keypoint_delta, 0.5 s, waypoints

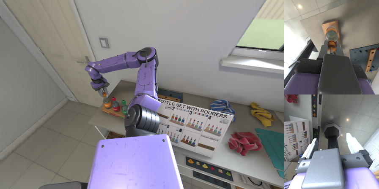R 438 271 -116, 0 100 0, 9 0 -100, 94. L -290 508 501, 0 100 0, 70 0 71, 26. Base. Head 85 46. Camera 704, 0 72 70, 100 0 0

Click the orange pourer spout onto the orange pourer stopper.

R500500500 L500503500482501480518501518 B500500500 E499500
